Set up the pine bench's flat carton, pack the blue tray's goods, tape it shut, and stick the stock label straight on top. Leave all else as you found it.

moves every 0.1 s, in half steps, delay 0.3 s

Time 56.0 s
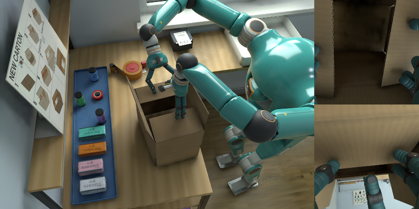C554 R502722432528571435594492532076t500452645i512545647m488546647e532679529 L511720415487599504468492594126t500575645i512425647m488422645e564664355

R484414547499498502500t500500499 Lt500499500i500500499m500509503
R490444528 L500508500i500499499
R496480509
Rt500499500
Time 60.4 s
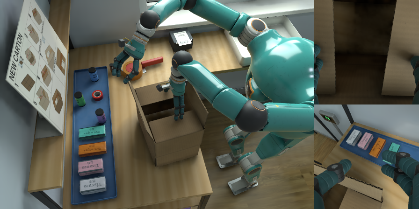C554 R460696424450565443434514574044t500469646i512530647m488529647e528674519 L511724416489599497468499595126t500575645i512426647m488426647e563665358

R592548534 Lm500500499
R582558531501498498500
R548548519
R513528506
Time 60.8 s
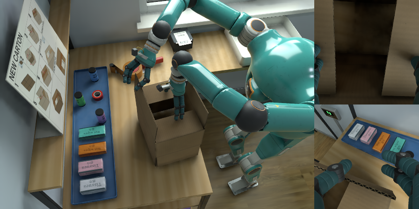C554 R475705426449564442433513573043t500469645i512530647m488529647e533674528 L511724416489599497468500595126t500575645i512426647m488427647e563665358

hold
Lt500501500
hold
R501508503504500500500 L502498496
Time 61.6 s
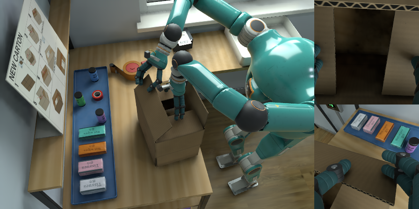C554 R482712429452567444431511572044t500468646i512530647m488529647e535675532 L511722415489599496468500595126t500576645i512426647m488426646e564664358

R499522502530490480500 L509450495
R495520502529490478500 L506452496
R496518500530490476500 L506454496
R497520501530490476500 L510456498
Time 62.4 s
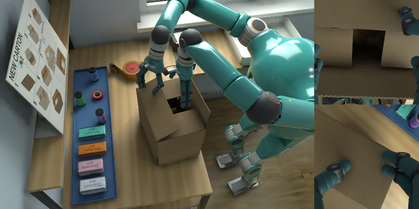C554 R484718429480593470422503562045t500468645i512530647m488529647e526672514 L517697414489599497468500595126t500575645i512426647m488426647e569653358

R489528500511500505500t500503500 L578494512493500521500e539464471
R494518499506500502500 L563508510492500529500
Rm500502501 L553518508491500531500
L543526506489500530500
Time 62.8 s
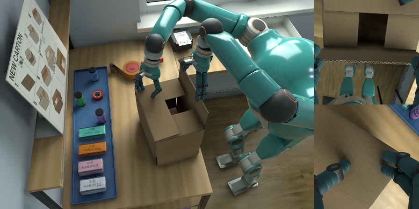C554 R482722428482597482420496560044t500469645i512530647m488529646e524673506 L532692415479598493468500595126t500575645i512426647m488426647e577645353

L525546502491500525500
L509562500495500517500
L498546499497500507500
hold
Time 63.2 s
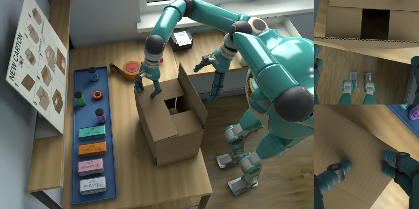C554 R482722427481597483420495560043t500470645i512530647m488530646e524672505 L541698416457589486468500595126t500575645i512426647m488426647e582640351

L497502501
Rm500502501
Rt500500501
hold
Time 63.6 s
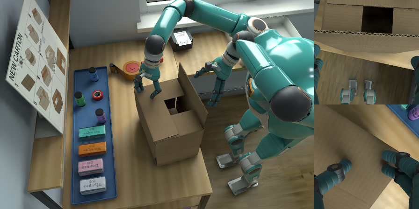C554 R482722427481597483420495560043t500470645i512530647m488530646e524672505 L541704416454588485468500595126t500575645i512426647m488426647e581641352

hold
L494500499
hold
Rt500499501
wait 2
Rm500502501 L477500492
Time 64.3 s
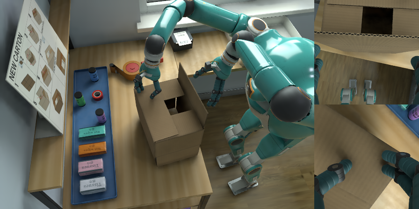C554 R482722427481597483420496560043t500470645i512530647m488530646e524672505 L541703416455588485468500595126t500575645i512426647m488426647e580641352

Rt500498501 L456500485
L449502482501500498500
L449506482502500496500e492514492
Rt500498500 L445514481502500496500
R499518506504500500500 L441522481502500494500
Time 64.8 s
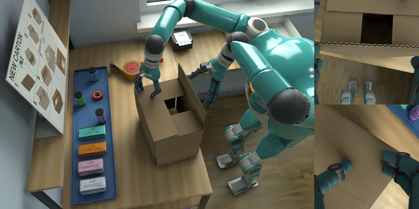C554 R482722427481597482420496560043t500470646i512530647m488530647e524672505 L535703414455588485468500595126t500575645i512426647m488426647e580643351

Rt500497500 L438540482503500493500i500505502
L437560479502500490500i500505502
L447580481503500488500t500499501i500505502
Rt500497501 L462588488503500488500i500505502
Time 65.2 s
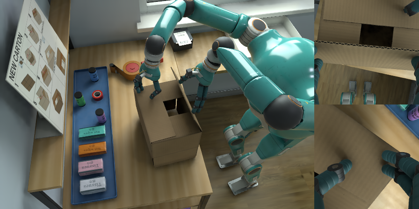C554 R482722427481597483420495560043t500470645i512530647m488530647e524672505 L522707410459590487468499595126t500576645i512423645m488426647e575649349

L479562493501500492500t500497502
Li500502501m500501500
Lt500499500i500499500
Rm500503501 Li500498499
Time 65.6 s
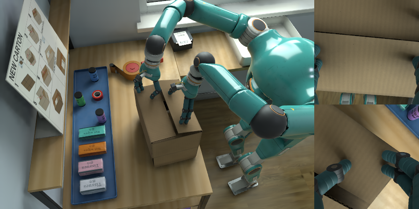C554 R482722427481597483420495560044t500469645i512530647m488529646e524672505 L514722407466593488468501595126t500575646i512428647m488425647e570658349

R498512506 L499502497t500501499
R497482512m500504501e507484503 L503476493
R497446516t500498501 L506448487
R497418516m500501500 L508430486m500501500
R498416514t500500501m500498500 L511430485t500499501
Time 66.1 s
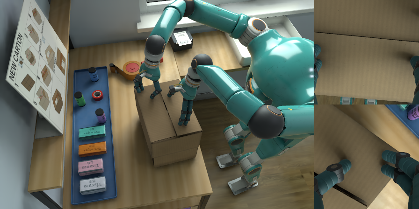C554 R482722428481597483420495560045t500468645i512530647m488530647e524671505 L514721407467593487468501595126t500575645i512427647m488426646e570657348

R496416514t500501500m500498499 L510428487t500498501e527466494
R496424514t500502499m500498499 L509434489t500499501m500499500
R500452509 L506458492
hold
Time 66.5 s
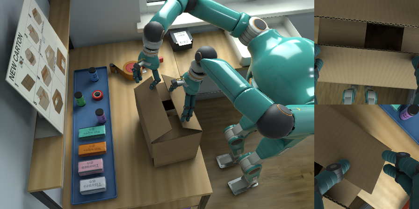C554 R482708431481597484420495560047t500467646i512530647m488532647e526666505 L516708404466593489468500595126t500576645i512426646m488427647e574653346

R498500499
hold
L500500500
R500502500
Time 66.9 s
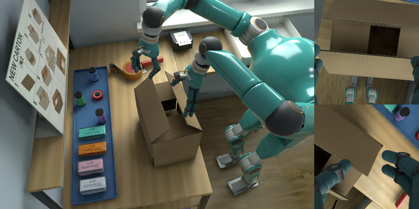C554 R481697433481597484420495560044t500469645i512530647m488530646e528662504 L517699402466593489468500595126t500575646i512426646m488426647e577649346

L502500501
R498504499
hold
hold
hold
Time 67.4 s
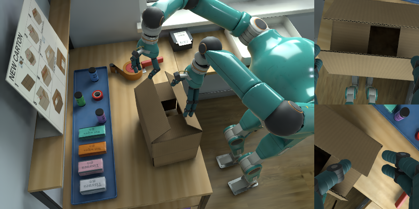C554 R481697433481597484420494560044t500469645i512530647m488530646e528662504 L517699402466593489468500595126t500575646i512426646m488426647e577649346

R495498502486504496500t500499500i500501500m500501500
R490494502471510492500
R487494505465514491500 L500500500
R488494503465514491500
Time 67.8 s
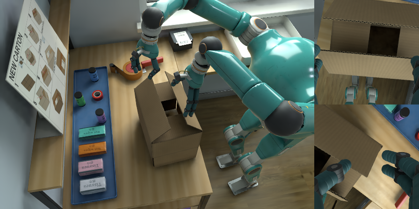C554 R481697433482597483420495560044t500469645i512530647m488530646e528662504 L518699402466593489468500595126t500575646i512426646m488426647e577649346

R487494501467512490500
R487494501467512490500
R488494502465512489500e509518539 L500502500
R488494502465512491500
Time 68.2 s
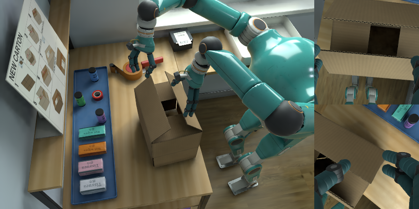C554 R478695433485591461427517566046t500468645i512531647m488531646e528666512 L518699402466593489468500595126t500575646i512426646m488426647e577649346

R488494503466512492500
R488494503467512490500
R488496502465512489500
R488496502465512491500
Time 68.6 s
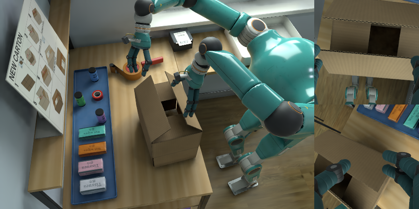C554 R475694433487579440435539565046t500468645i512531647m488531646e530671520 L518699402466593489468500595126t500575646i512426646m488426647e577649346

R488496503467514490500 L500500500
R488496503467514490500
R487498505467514490500
R486498507467516490500
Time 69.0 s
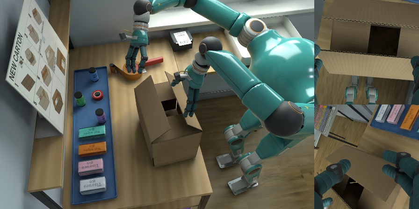C554 R473692433485562423444559558046t500468645i512531647m488531646e532676528 L518699402466593489468500595126t500575646i512426646m488426647e577649346

R486498507467516490500
R488500508467516490500
R486502511468518488500
R485502515470520489500
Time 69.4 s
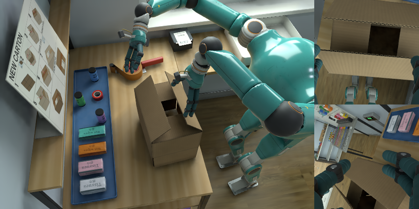C554 R470691434480544412456576548046t500468645i512531647m488531646e534682534 L518699402466593489468500595126t500575646i512426646m488426647e577649346

R487504516470520489500
R486504518471520487500
R485506520472522488500
R484506521472522488500
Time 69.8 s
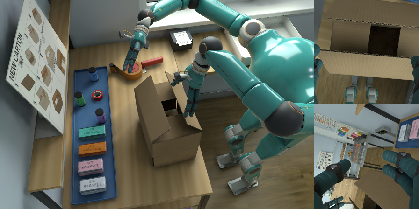C554 R467690437470524408468588534046t500468645i512531647m488531646e538687540 L518699402466593489468500595126t500575646i512426646m488426647e577649346

R485508524475522487500
R484510528476524485500
R483510530479526484500
R482514531479526484500
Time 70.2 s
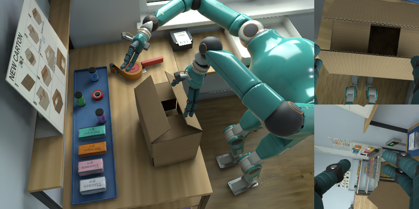C554 R463691441457509410481596518046t500468645i512531647m488531646e542691545 L518699402466593489468500595126t500575646i512426646m488426647e577649346

R482514536480526485500
R481516538481528483500
R481514538482528481500
R481514540484528482500
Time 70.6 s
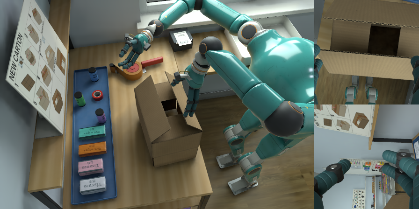C554 R459694448441501419495600505046t500468645i512531647m488531646e545694549 L518699402466593489468500595126t500575646i512426646m488426647e577649346

R482516542484528482500
R483516539486526483500
R490510524492516488500
hold
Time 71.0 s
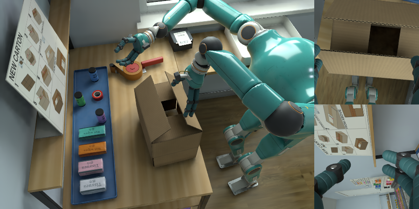C554 R454697457425500434508599491046t500468645i512531647m488531646e548694551 L518699402466593489468500595126t500575646i512426646m488426647e577649346

hold
hold
hold
hold
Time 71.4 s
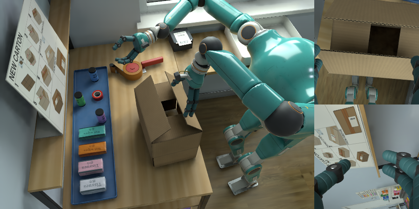C554 R452699462419502441514598485046t500468645i512531647m488531646e549692552 L518699402466593489468500595126t500575646i512426646m488426647e577649346

R500498500
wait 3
R491506516492512492500
R483514534485524485500e501508498
R480516541484528482500e498506499
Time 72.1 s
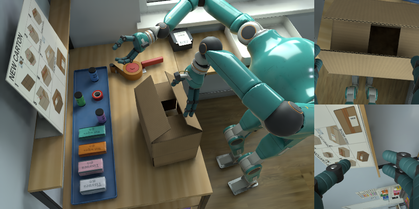C554 R452698462419502441513598485046t500468645i512531647m488531646e549692552 L518699402466593489468500595126t500575646i512426646m488426647e577649346

R480516541484528482500e500498500
R481516540484528482500
R482514540485530480500
R482520540485528478500
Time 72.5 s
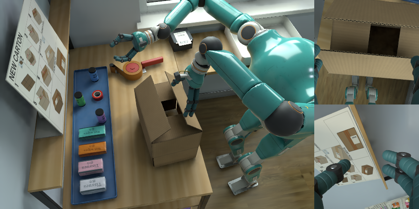C554 R448702470410506457521593470046t500468645i512531647m488531646e549692552 L518699402466593489468500595126t500575646i512426646m488426647e577649346

R484516541485528478500
R489520541485528478500
R492518538488526477500
R494520539489526476500
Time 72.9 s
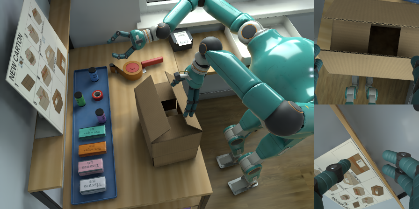C554 R445705478405515473526586456046t500468645i512531647m488531646e549691551 L518699402466593489468500595126t500575646i512426646m488426647e577648346

R498522539490524474500
R503524538490522472500
R506524537492522473500
R511528535493522471500
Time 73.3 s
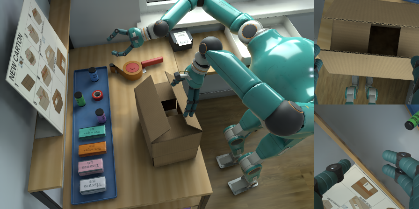C554 R443710488406533491531575442046t500468645i512531647m488531646e547690550 L518699402466593489468500595126t500575646i512426646m488426647e577648346

R513530534495520467500
R519530532495518467500
R523532532497516468500
R526532531497514466500
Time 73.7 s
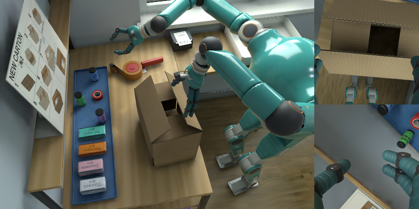C554 R445717497415553503537563432046t500468645i512531647m488531646e547689549 L518699402466593489468500595126t500575646i512426646m488426647e577648346

R528532530498514464500
R529534528498512464500
R529536528498512464500
R531536529498512464500
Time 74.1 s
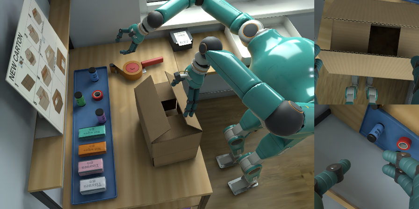C554 R451724503429570509543553427046t500468645i512531647m488531646e546688549 L518699402466593489468500595126t500575646i512426646m488426647e577648346

R532536527498510464500
R531536529498510464500
R531536529498512464500
R531536529498512464500
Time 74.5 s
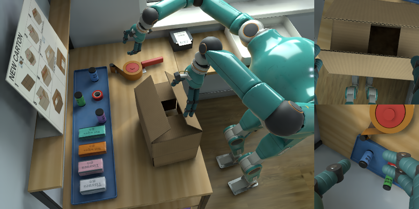C554 R458732509452586513549539422046t500468645i512531647m488531646e545688548 L518699402466593489468500595126t500575646i512426646m488426647e577648346

R529536528498512464500
R531536529498512464500
R531536529498510464500
R531538529500510465500
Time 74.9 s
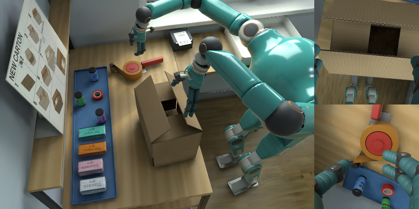C554 R467741516481597514550522416046t500468645i512531647m488531646e542691545 L518699402466593489468500595126t500575646i512426646m488426647e577648346

R529538528500512465500
R529538528498512464500
R527536527498510469500
R519522517500506480500
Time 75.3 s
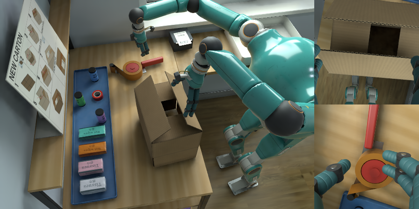C554 R474749522509599513547508412046t500468645i512531647m488531646e538695542 L518699402466593489468500595126t500575646i512426646m488426647e577648346

hold
hold
R500500500500500500500
hold
